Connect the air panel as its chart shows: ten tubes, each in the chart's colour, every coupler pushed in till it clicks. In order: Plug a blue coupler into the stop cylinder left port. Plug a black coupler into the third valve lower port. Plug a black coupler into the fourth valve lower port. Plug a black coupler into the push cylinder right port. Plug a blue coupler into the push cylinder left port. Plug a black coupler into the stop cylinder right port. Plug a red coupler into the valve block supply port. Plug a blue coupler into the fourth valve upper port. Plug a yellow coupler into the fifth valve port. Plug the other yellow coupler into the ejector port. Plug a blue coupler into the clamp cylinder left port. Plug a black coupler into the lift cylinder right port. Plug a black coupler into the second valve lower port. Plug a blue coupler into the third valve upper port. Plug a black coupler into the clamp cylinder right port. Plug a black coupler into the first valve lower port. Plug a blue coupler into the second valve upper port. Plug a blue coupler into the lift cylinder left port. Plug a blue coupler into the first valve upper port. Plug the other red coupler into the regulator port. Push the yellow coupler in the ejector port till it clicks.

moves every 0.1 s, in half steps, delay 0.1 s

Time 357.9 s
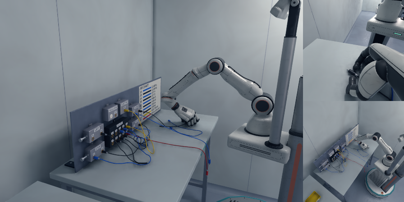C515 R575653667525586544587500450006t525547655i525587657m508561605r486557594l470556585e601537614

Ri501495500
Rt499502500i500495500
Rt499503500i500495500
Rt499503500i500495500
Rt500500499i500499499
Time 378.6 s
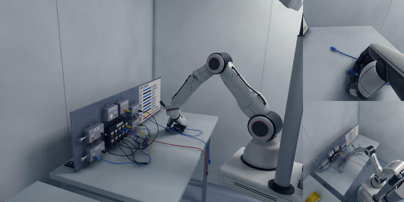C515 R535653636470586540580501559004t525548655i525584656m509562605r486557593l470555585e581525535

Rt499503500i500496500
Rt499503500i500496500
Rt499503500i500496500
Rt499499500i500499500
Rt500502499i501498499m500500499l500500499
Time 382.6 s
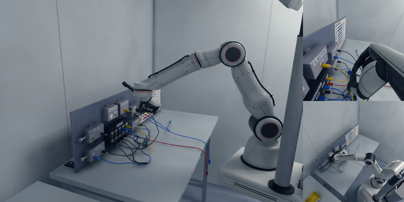C515 R478605563468586539555484582000t525553654i526578656m509564589r486561579l468560572e578513497

R435578444502476502500
R446584460502478502500
R455580478502484502500
R463570494500490502500
R471552503500494502500
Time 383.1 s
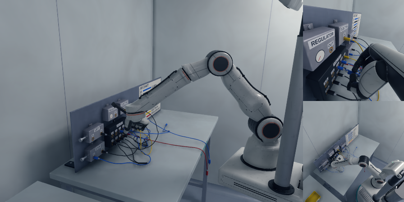C515 R463626554462585535542482589000t525553654i526578657m509564589r486561579l468560572e565523495

R481536507
R491518507
hold
R502498500t503516492i503485491
Rt503512494i502489494m500500499
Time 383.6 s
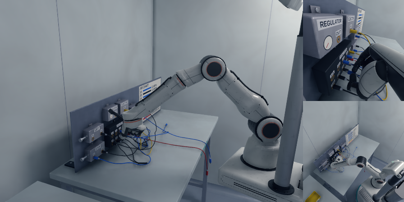C515 R460631555461585535541482589000t525553654i526578656m509564589r486561579l468560572e561526495

Rt502508496i501492496
hold
R497496504498500500500m500500501
R486496510498502498500
R480496513497504495500
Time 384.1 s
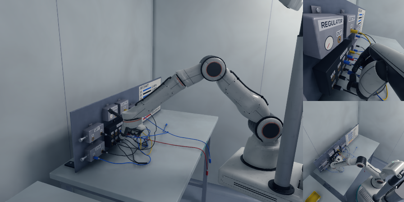C515 R458630556462586534541483589000t525552654i526579657m509564589r486561579l468560572e560527496

R478498512497506493500
R484496511t502509496i502491496
R491498507t502511495i502489495
Rt502513494i502488493
R498496502t502508497i501492496
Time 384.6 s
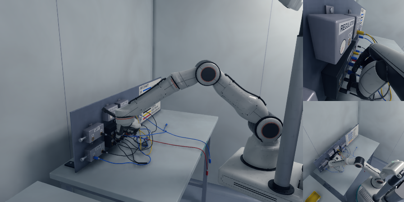C515 R454631558466587534543483588000t525552654i526578657m509564589r486561579l468560572e556532497

hold
R498496502
Rt502510495i502491495
R500496502t502512494i502489494
Rt503514494i503487493
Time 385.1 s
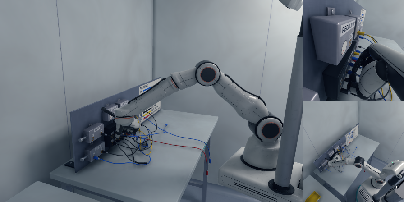C515 R454630558465587534543483588000t525552654i526578657m509564589r486561579l468560572e556532497

Rt503516493i503486492
Rt503518491i503483490
Rt503518491
R498496500
R494496499i499482488
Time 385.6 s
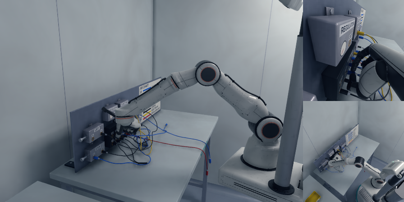C515 R454630559465587534544483588000t525553655i531579658m509564589r486561579l468560572e556532497

R492496499
hold
R496498499t506517491i502482489
R496498501
R494496501
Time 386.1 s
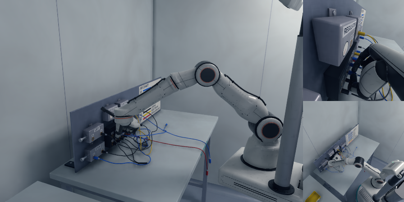C515 R453630559465587534544483588000t523553655i527579657m509564589r486561579l468560572e556533497

R494496501
R492496501
R492496501
R490496500t507517491
R489496502
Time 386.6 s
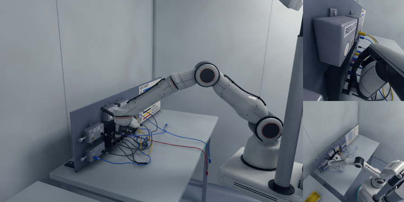C515 R453630559466587534544483588000t523553654i527579657m509564589r486561579l468560572e555533497

R489496502500498500500
R489494502
R489496502
hold
R491494503
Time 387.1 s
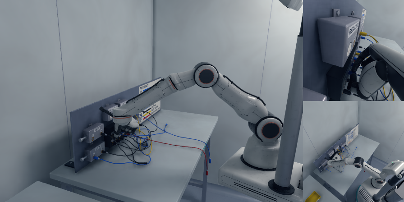C515 R452630559466588534544483588000t524553654i528579657m509564589r486561579l468560572e554534498

hold
hold
R496496501500500500500t505512494i501487492
R500498500t501504498i500496498
Rt500499500i500501500
R502498500t500498500
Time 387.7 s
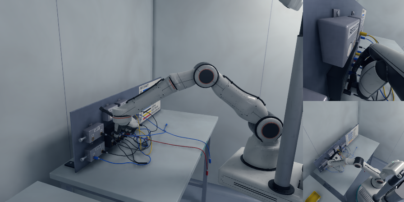C515 R451630559466588534544483588000t524553654i527580657m509564589r486561579l468560572e555534498

Rt500497500i500502500
R504498499t500497500i500502500
R509494495t501494500i500508500m500499503r500499502l500499502
R516486491t501492500i499511499m500498509r500498506l500499504
R527478484t500495500i498507499m500497511r500497510l501497508
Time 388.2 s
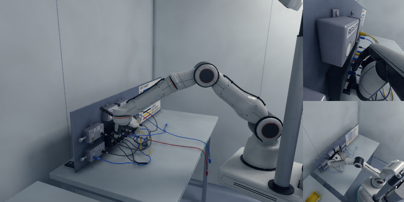C515 R453629558466588534544483588008t525546654i527588657m509563593r486560581l468559574e556532497

R536476482m500499510r500499507l501498505
R524484488i499499500m500500507r500500505l502497505
Rr500500503l501498504
Rm500501503r500500503
Rr500500503l500500503
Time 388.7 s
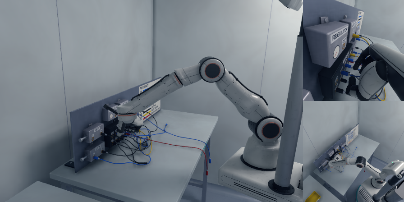C515 R457626556466588534544483588011t524543654i525590657m509562604r486558591l470555582e560528496

R504496501r500499502
Rr500499502
R504496501r500499501
R504496501
hold
hold
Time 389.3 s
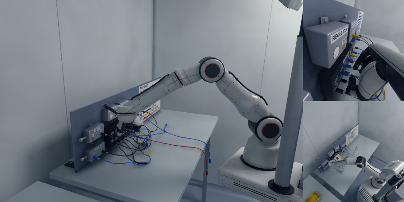C515 R457626556466588534544483588011t524543654i525590657m509562605r486557594l469555584e560528496

hold
R517486495
R530474491
R544460493500504500500
R550452503500510500500
R559438520502518500500
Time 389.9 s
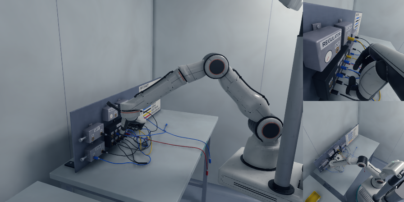C515 R464620555466587535546483587011t524543654i525590657m509562605r486557594l469555584e567521495

R566430540502524500500
R573430559500530500500
R577436570498534502500
R579448581495534505500
R582462591495536507500
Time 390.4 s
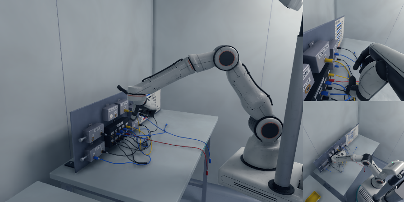C515 R483602569474587542566485573011t524543654i525590657m509562605r486557594l469555584e577514500

R578482599495536507500
R573498604494534509500
R571514606496534510500
R571524608497532508500
R563532602497528508500
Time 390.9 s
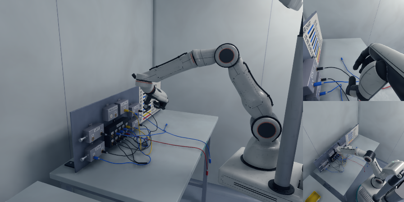C515 R503601597480588544587495550011t524543654i525590657m509562605r486557594l469555584e579515511

R563540602499528508500
R562548602501526506500
R558552599501522506500
R555560593501520504500
R550566588502516502500
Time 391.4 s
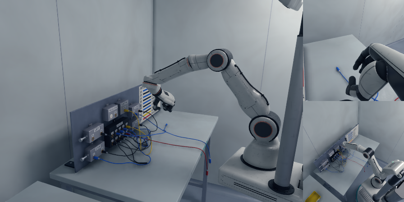C515 R520614625485587546596502528011t524543654i525590657m509562605r486557594l469555584e576523527

R544570575504512499500
R536570559505508497500
R522570536504504499500
R509570518
R503562505502500498500
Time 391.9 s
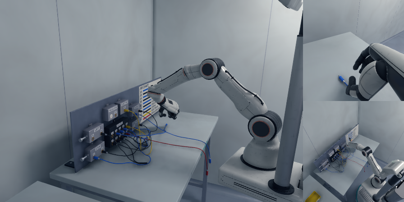C515 R529634641490587549598501519011t524543654i525590657m509562605r486557594l469555584e572535538

R502546498
R500524498
hold
R502498498
hold
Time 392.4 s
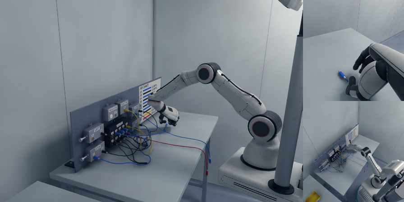C515 R529643642491586549598500519011t524543654i525590657m509562605r486557594l469555584e570538539

R502500502
R497502518
R494506534500502500500
R494512537
R492518535500502502500
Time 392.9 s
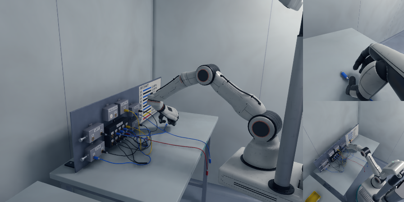C515 R528644647491587549598500518011t524543654i525590657m509562605r486557594l469555584e569543543

R494522525
R497526516502502500500
R501524506
R502520500
R502516498
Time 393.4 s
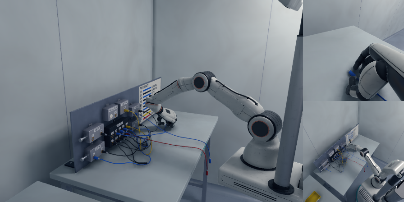C515 R527651652492587549599500516011t524543654i525590657m509562605r486557594l469555584e567551547

R502514498t500502500i500497500
Rt500505500i500495500
Ri500495500
Ri501495500
Rt500502500i501495500
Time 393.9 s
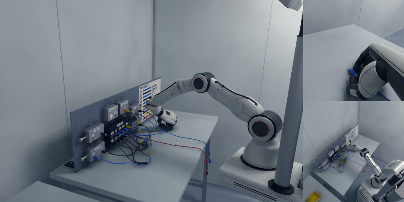C515 R527653652492586550599500517005t525548654i525585656m509562605r486557594l469555584e566551547

Ri501495500
Rt499503500i500495500
Rt499500500i500499499
Rt500503499i500497498m500500497r500500497l501501498
Rt500506497i501495496m500499495r500500496l501501496
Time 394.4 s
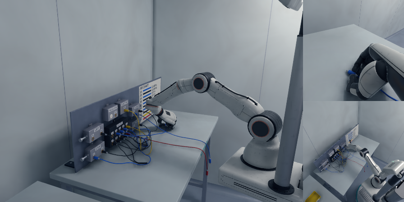C515 R527653652491586550599500517001t525549654i526580656m509562605r486557593l469555584e566551547

R502502498t500507497i501494497r500500496
Rt500508497i501493497m500500495r500500496l501501496
Rt501507498m500500495r500500496l501501497
Rm500500496r500501496l501501497
Rt501507498i501493497m500500496r500501496l500501497
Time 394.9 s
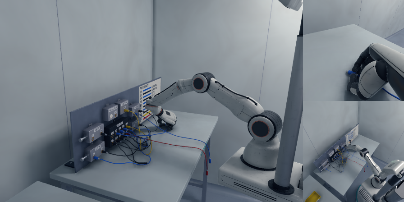C515 R527653652492586550599500517000t525551653i526579655m510562597r486557587l470557578e566551547

Rm500500496r499501496l500501497
Rm500500496r499501496l500501497
Rm500501496r499501497l500501497
hold
R502498498t501509497i502491496m500502498r500502498
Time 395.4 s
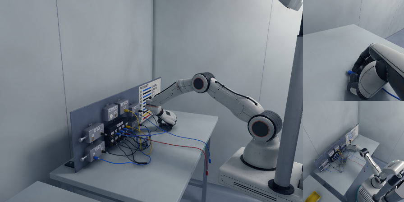C515 R527653652492586550599500517000t525552653i526579656m510562591r486559581l469559573e566551547

R502488498t502515494i503486493r500502499
R501472496t502514494i503487493r500502499
R500450490t502510496i501490495m500500499r500502499l500501499
R501432480t502507497i500492496
R502416466502502498500t502508497
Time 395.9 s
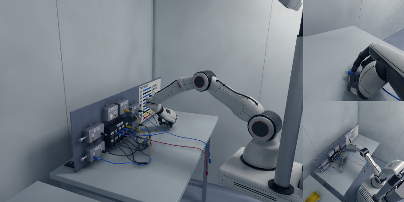C515 R527645650491586550599500517000t524552654i527578656m510564589r486561579l469560572e568545544

R500404453503502496500
R498396443505502497500t502510496i502490495r499500500
R499394437505502497500t502512495i502488494
R496394428505502497500t502514494i502487493
R495398422505502497500t503515493i503485492
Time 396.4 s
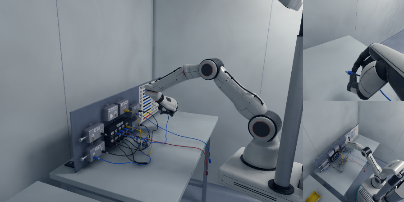C515 R527618636493584553599498516000t524552654i526578657m510564589r485562579l469560572e574527530

R495408414505502497500t503517491i503484490
R492414407504500499500
R490420403504500499500t503517491
R489424399504500499500t505518490
R486430396504498499500
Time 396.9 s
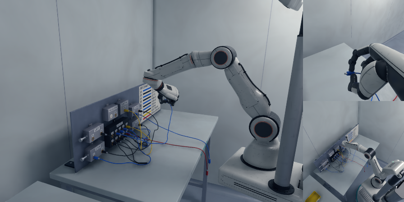C515 R524594612493582557599496517000t521553654i537574655m510564589r485562579l469560572e583514514

R484434394504496499500t508517490
R480442391502494500500
R477448388502492500500t509518490i493486491
R473458386502490500500
R466464382500488500500
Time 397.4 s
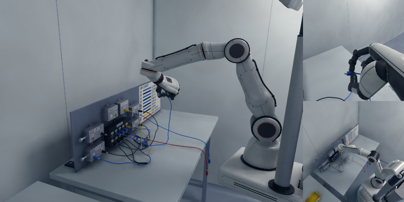C515 R519578582489579560597496523000t522552654i530577657m510564589r485562579l469560572e591507500

R459476383498484502500t509518490i503485491
R457484387498482502500
R453492386498482502500
R447498385497480504500
R442508389495476503500
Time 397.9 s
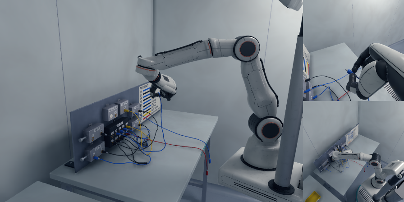C515 R506573550479579557593497538000t526552655i526578657m510564589r485562579l469560572e591506491

R438514392493474503500
R432522401494472501500
R427530408494470501500
R421540415492468501500
R418546425491468503500
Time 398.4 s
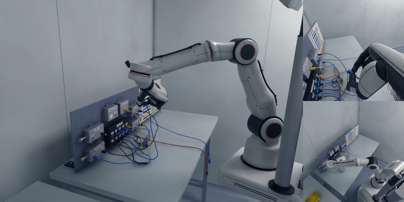C515 R486579522466581547581499559000t527552655i526578657m510564589r485562579l469560572e583510484

R412554432491466503500
R409560440492464501500
R407564453490464498500t504518490
R404568469490464500500
R407570488490466500500
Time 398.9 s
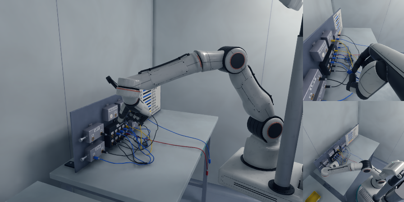C515 R461596505456585530560503580000t526552655i526577657m510564589r485562579l469560572e570520479

R412570503492468501500
R429562512494476501500
R447554513495484503500
R463544512
R476534512
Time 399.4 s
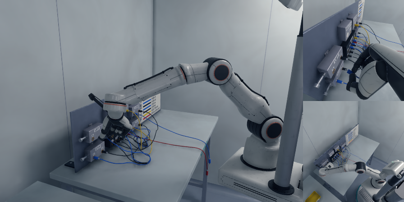C515 R441614505453587516543506590000t526552655i526577657m510564589r485562579l469560572e558530480

R489516506500498502500
R498504502
Rt504516491i502487493
Rt503512494i501491496r500500499
Rt502508496i501495497m500501499
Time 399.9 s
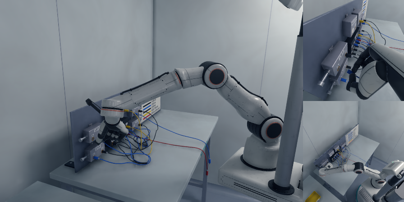C515 R438617507452586516542507591000t526552655i526577657m510564589r485562579l469560572e557531480

hold
R502498500m499500500
Ri501494497
hold
R502498500
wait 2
R500498502498498498500
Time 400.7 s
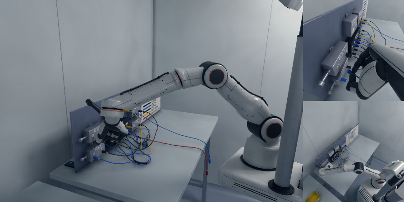C515 R438617507452586516542507591000t526552654i526578657m509564588r485561579l469560572e557531480

R495498505495496493500
R493498507493496491500
R490498508494496489500
R488498510494496487500
R488498510494496489500t502509495i501493496
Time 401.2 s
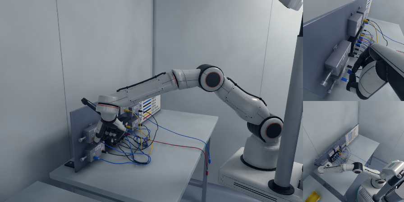C515 R435618508460591510539507592000t526552654i526578657m509564588r485561579l469560572e553536482

R491498507495496491500
R495498505495498493500t502511495i502491496m500500501l501499501
R495496505t502508496i501494497
R497498506
R498496502
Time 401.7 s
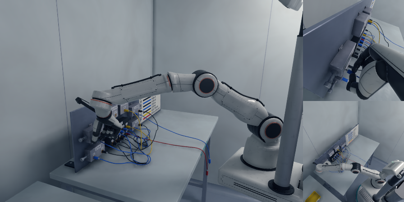C515 R433618510465594506538508592000t526552654i526578657m509564589r485561579l469559572e549541484

R498496502
R500494502
R500494502
Rt502510495i502492496
Rt502512494i502490495
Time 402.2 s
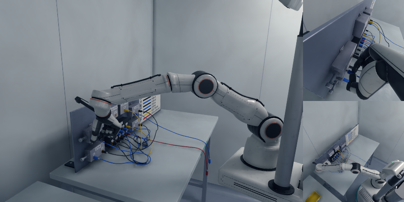C515 R432617510465594506538508592000t526552654i526579657m509564589r485561579l469559572e549542484

Rt502513493i502488494
Rt502515493i502486493
Rt503516491i503485492
Rt503517491i503484491
R500498500
hold
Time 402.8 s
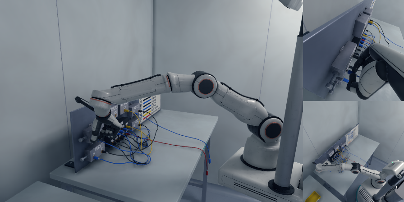C515 R432617510465593506538509592000t526552654i526578657m509564589r485561579l469559572e549542484

R498496502
hold
R496496501
R494494501
R493494503
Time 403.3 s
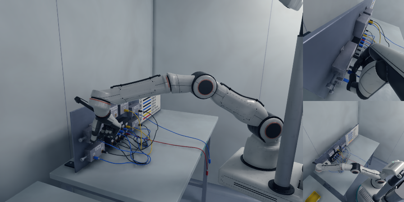C515 R432617510465594506538508592000t526553654i526579657m509564589r485561579l469559572e548543484

hold
R493494503
R491494503
R491494503
hold
